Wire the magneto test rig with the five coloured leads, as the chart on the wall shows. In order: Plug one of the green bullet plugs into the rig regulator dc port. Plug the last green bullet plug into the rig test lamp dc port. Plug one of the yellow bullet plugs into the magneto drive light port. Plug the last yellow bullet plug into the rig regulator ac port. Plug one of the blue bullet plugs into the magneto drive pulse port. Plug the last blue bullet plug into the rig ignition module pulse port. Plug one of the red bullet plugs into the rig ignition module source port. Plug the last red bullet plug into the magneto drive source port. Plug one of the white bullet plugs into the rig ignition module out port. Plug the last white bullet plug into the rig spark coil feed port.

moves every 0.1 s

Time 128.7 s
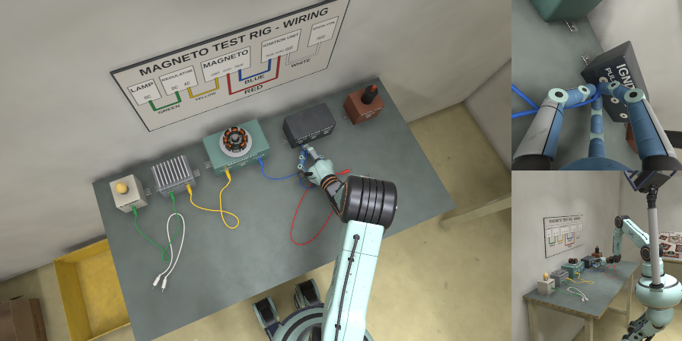C571 R542786365460538583570454555007t500490645i511506647m490506646e555678292

R498500505
R498500506
R497500507
R497500508
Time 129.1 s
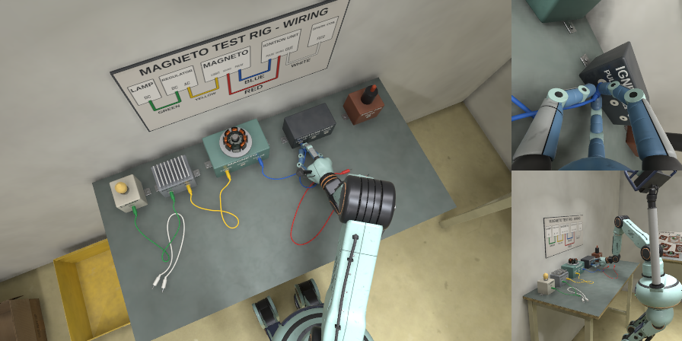C571 R541786366460538583570454555007t500489645i511506646m489505646e555679293

R497500509
R496501510
R496501510
R496501509
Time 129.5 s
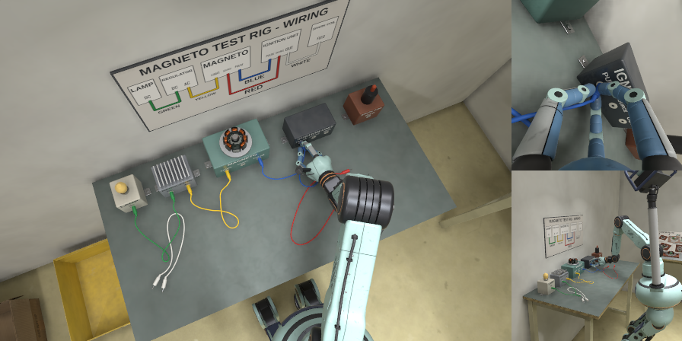C571 R540786368460538583570454555007t500489645i510505646m489504646e554679293

hold
R498501504
R499501502
R500501500
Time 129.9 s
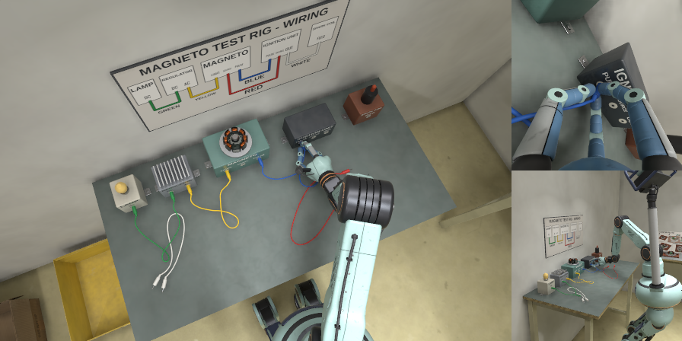C571 R540786368460538583570454555007t500489645i510505646m489505646e554679293

R501501498
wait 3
R500500500t500510494i485492490m515492490
Rt500500499i497499497m503499497
Rt500492501i505504500m495504500
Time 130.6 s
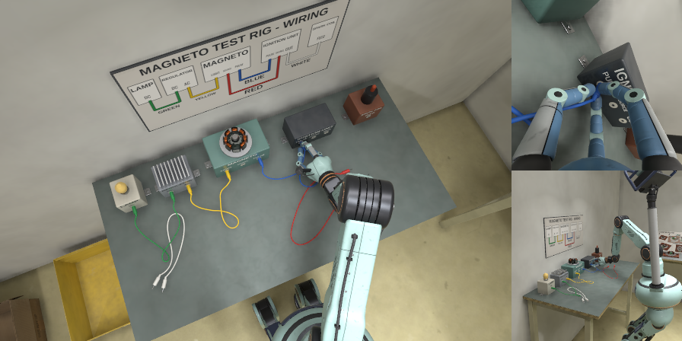C571 R541786368460538583570454555008t500488645i511506646m489505646e554679293

Rt500491502i506504501m494505501
Rt500492501i506504501m494505501
Rt500497501m496502501
R501500498i501501500m499500500
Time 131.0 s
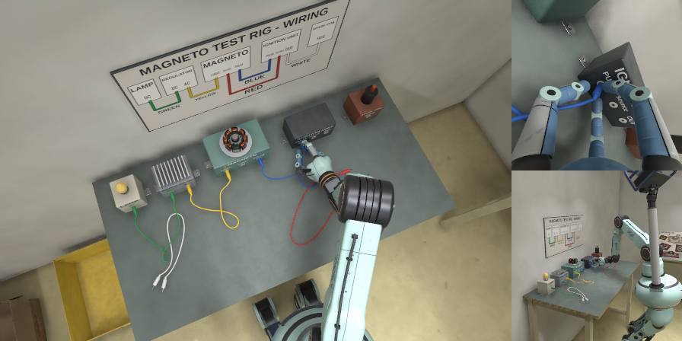C571 R541786367460538583570454555024t500480647i517510647m483510647e554679293

R502499495t500501500
R503496492499500499500
R504493489497500498500
R506490487494500497500
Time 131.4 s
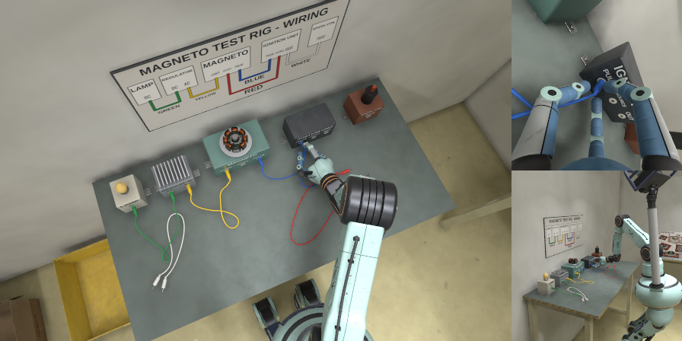C571 R542785364461540583569454555024t500480647i517510647m483510647e555676291

R506487486492501497500
R506487487493504498500
R506489489497508499500
R506493491499513499500
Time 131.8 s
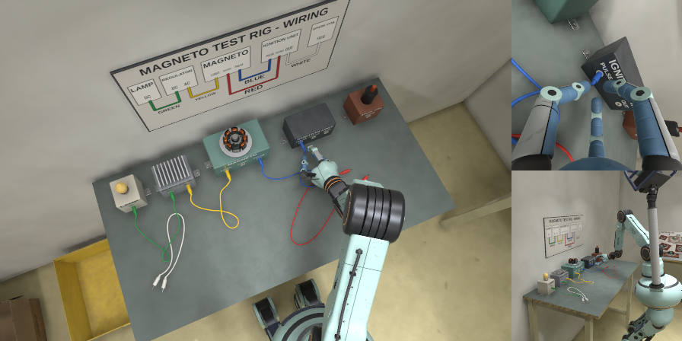C571 R545780358467548581572457555024t500480647i517510647m483510647e553666284

R505495492499517499500
R505497492498518500500
R506497493498518500500
R506498494498519499500
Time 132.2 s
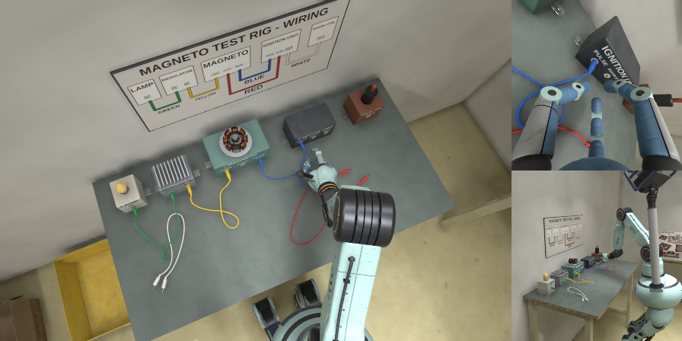C571 R548778355489550586583458536024t500480647i517510647m483510647e546662281

R506499494499519499500
R506500493499518499500
R506499494498518499500
R506500494498519500500
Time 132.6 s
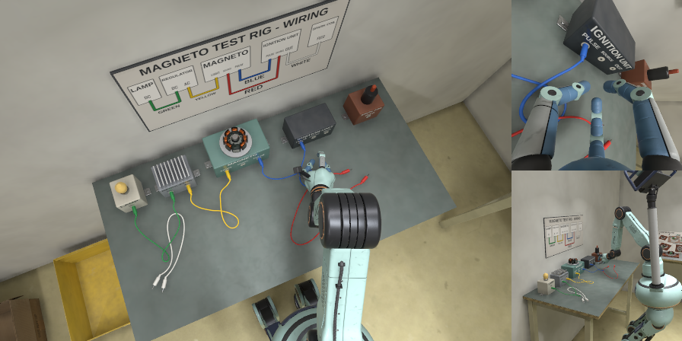C571 R551778353512552584590458513023t500480647i517510647m483510647e539660279

R506500494499519500500
R506500495499519500500
R507501496499519500500
R506501496498518500500
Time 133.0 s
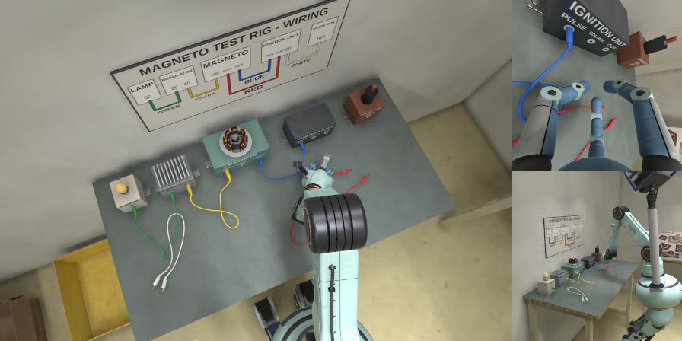C571 R555778350535554577590458488023t500480647i517510647m483510647e532660279

R506502495498518500500
R506502496499518500500
R507502496499518500500
R507502496499519501500
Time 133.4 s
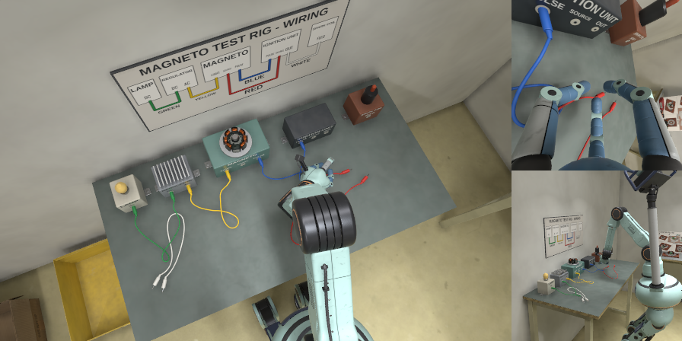C571 R558779348553556564584459466023t500480647i517510647m483510647e528661279

R507503496499519501500
R507503497499519501500
R507504497499518501500
R508505497499517501500
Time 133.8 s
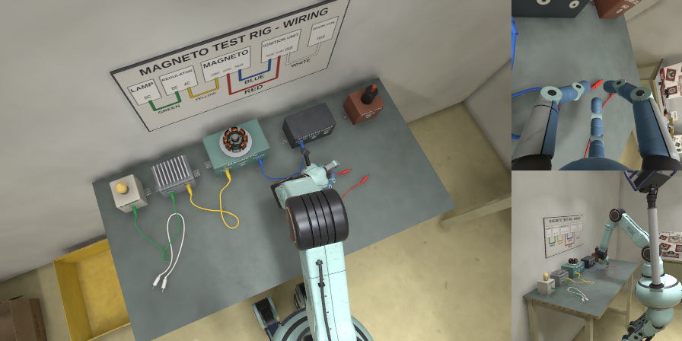C571 R561780346566557548574460446023t500480647i517510647m483510647e526664281

R509507496499516501500
R511511497499511500500
R510513498499505500500
R507510499
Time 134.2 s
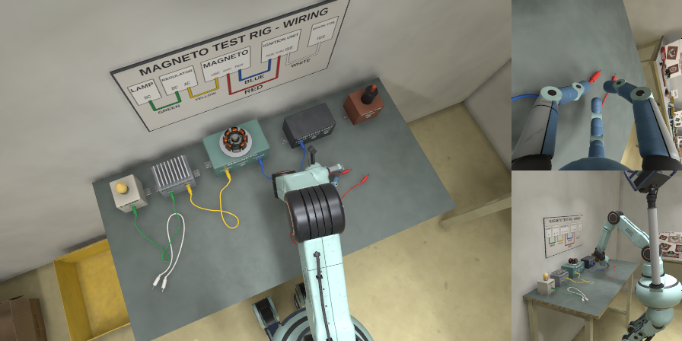C571 R566785344574559533563459434023t500480647i517510647m483510647e526669285

hold
hold
hold
R507502504500501500500
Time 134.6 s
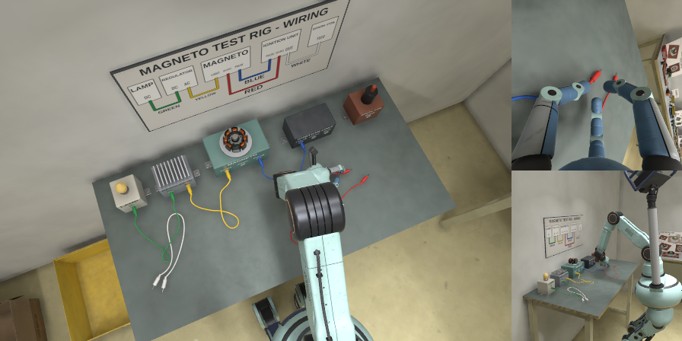C571 R567786344574559533562459433023t500480647i517510647m483510647e526670286

R515504508500502500500
R518507510500502500500
R518509510501502500500
R514512507
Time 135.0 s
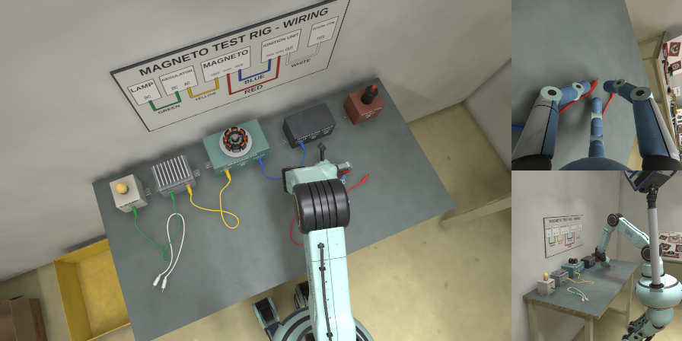C571 R575789348575559531560460431023t500480647i517510647m483510647e530673289

R509512504t500503500i497498500m503498500
R504509502t500504498i496497498m504498498
R501505501t500505500i497498500m504498500
R501503500t500504500i496498500m504498500
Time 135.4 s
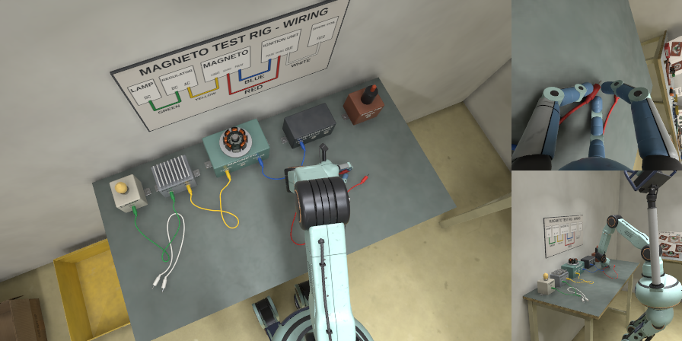C571 R577792349575559531560460431015t500486646i514508646m487508646e531677292

hold
R500502500t500497500i496498500m498500500
Rt500501500i498499499m502497499
Rt500503499i497498498m505496497
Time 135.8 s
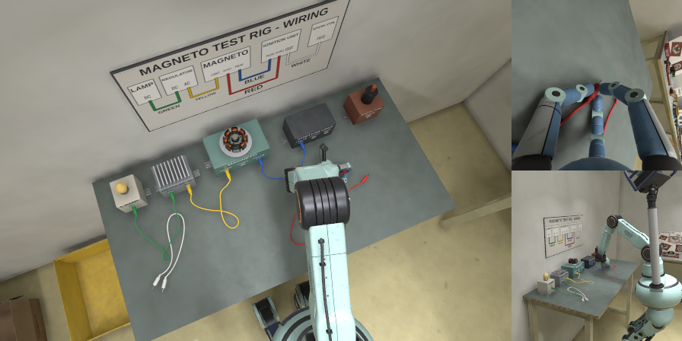C571 R577792349575559531560460431010t500487646i510506646m488508646e531677292

hold
Rt500503499i498498499m505495498
Rm504495498
R501501499
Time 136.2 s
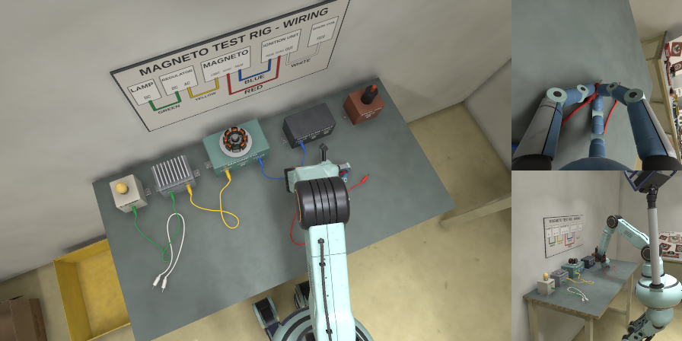C571 R577793349575559531560460431007t500488646i508504644m489508646e531677292

R501499499
R500496500
R500485502499499500500i500501500m503496498
R499475503499497500500t500502499i501501500m502496498
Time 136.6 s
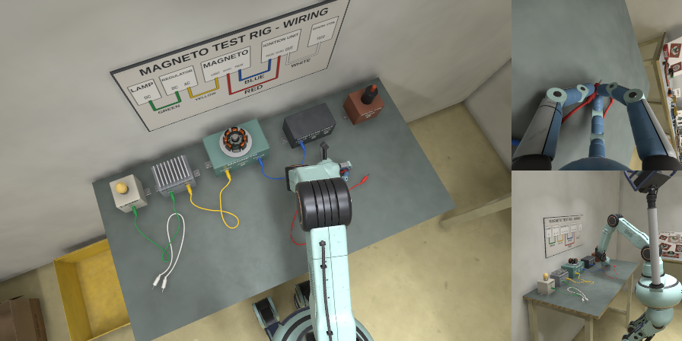C571 R577788350574559532561459432008t500487646i508504644m489508646e531675290

R498474503500491501500
R497479504500485501500
R497485503499482501500
R497489502499482502500
